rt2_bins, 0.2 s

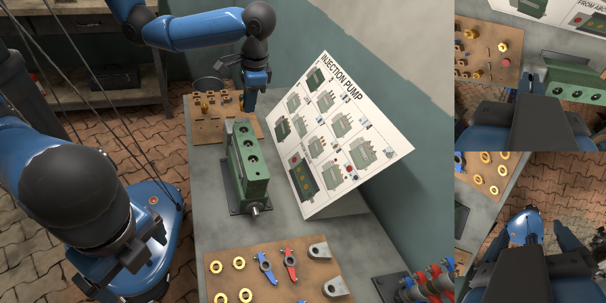R 333 -360 182, 0 0 -100, -50 -87 0, 94. L 513 78 179, 0 1 -100, 24 -97 -1, 9. Base. Camera 476 -474 590, -2 67 -74, 100 7 3

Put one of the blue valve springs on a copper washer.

0 128 128 128 128 128 128 0 131 93 137 128 128 128 238 128 128 128
